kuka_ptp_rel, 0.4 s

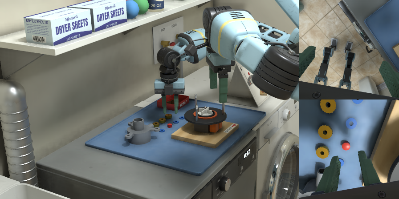R joints -37 118 48 88 -76 74 -59, 515 -467 79, 0 1 -100, -98 21 1, 32. L joints 141 9 -84 87 -65 100 -99, 432 -20 306, 0 0 -100, 0 -100 0, 110. Torso joints 418. Base. Camera 735 1301 794, -8 -93 -35, -99 10 -5

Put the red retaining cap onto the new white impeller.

R: PTP_REL {A1 -2.26, A2 0.91, A3 -0.47, A4 -1.59, A5 0.02, A6 -2.16, A7 -5.82}
L: PTP_REL {A1 -0.03, A2 -0.03, A3 -0.02, A4 -0.08, A5 -0.02, A6 0.00, A7 -0.05}
